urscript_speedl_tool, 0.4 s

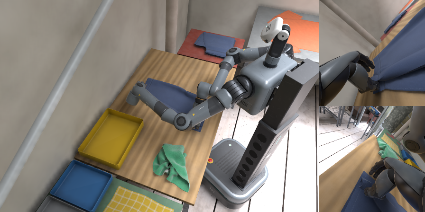R 226 1200 912, -1 100 0, -38 -1 -92, 42, tips 17 18 123, 26 76 124, 6 76 125, -15 76 121. L -122 1199 1181, -6 87 49, -28 45 -85, 42, tips 17 -18 124, 26 -76 125, 6 -76 124, -15 -76 121. Base. Camera 1234, 0 75 66, 100 0 0

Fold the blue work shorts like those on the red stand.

speedl(in_tool([-0.002, 0.014, -0.005, 0.00, 0.00, 0.00]), a=5) # right
rq_move(144) # right
set_thumb([0.000, 0.000, 0.000]) # right
set_index([0.000, 0.000, 0.000]) # right
set_middle([0.000, 0.000, 0.000]) # right
set_ring([0.000, 0.000, 0.000]) # right
speedl(in_tool([-0.003, 0.011, -0.011, 0.00, 0.00, 0.00]), a=5) # left
rq_move(145) # left
set_thumb([0.000, 0.000, 0.000]) # left
set_index([0.000, 0.000, 0.000]) # left
set_middle([0.000, 0.000, 0.000]) # left
set_ring([0.000, 0.000, 0.000]) # left
set_base([0.000, 0.000, 0.000])
